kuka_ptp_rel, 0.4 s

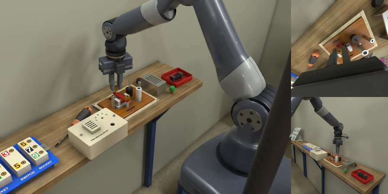R joints -11 45 76 0 58 -157, 560 103 81, 0 0 -100, -21 -98 0, 17. Torso joints 524. Base. Camera -242 671 720, 61 -55 -57, -64 -76 4

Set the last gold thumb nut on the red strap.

PTP_REL {A1 0.30, A2 0.16, A3 0.02, A4 0.10, A5 -0.08, A6 -2.43}
GRIP(0.0)
